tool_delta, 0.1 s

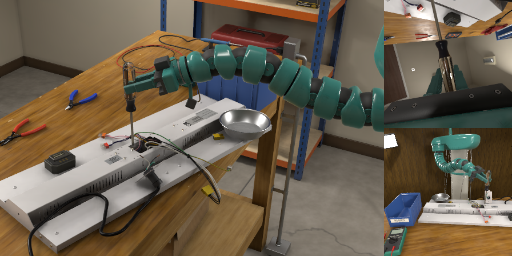R -132 575 1223, -94 33 2, -2 0 -100, 25. Camera 808, 2 49 87, 100 -3 0

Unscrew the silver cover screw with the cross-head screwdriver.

R501500501528500509475
